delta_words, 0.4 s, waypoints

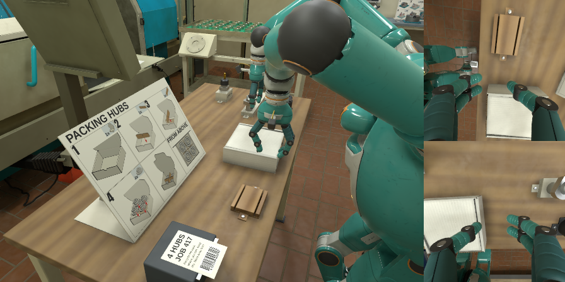R 165 422 981, -1 100 0, 35 1 94, 43, tips 0 -31 145, 12 29 147, -12 29 147. L 170 430 661, 2 100 -1, -94 2 34, 43, tips 0 31 146, 12 -29 147, -12 -29 147. Base. Camera 1422, 0 52 85, 100 -1 0

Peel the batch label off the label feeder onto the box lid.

R right 1 up 1 near 1 open 1t500500500i500499500m500500500 L right 1 near 1 tipaway 0 open 1t500500500i500499500m500499500 B429499580
